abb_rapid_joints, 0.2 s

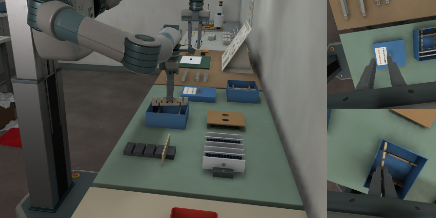R joints 78 29 -87 118 -101 92 74, 498 -82 85, 0 0 -100, 25 -97 0, 4. L joints 120 44 -120 110 -72 75 -31, 566 248 238, 0 -1 -100, 100 0 0, 30. Torso joints 708. Base. Camera 665 -1352 557, -14 92 -38, 99 16 2
T_ROB_R: MoveAbsJ [77.7,29.0,-87.5,117.8,-101.3,91.8,74.2], vmax, fine, tool0;
T_ROB_R: g_MoveTo 3.9;
T_ROB_L: MoveAbsJ [119.8,43.7,-119.6,110.2,-72.4,75.3,-31.2], vmax, fine, tool0;
T_ROB_L: g_MoveTo 30.3;
Set_torso [707.9];
Set_base [0.0,0.0,0.0];

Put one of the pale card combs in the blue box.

T_ROB_R: MoveAbsJ [76.6,28.9,-87.7,117.4,-102.4,91.6,77.8], vmax, fine, tool0;
T_ROB_R: g_MoveTo 0.0;
Set_base [0.0,0.1,0.0];
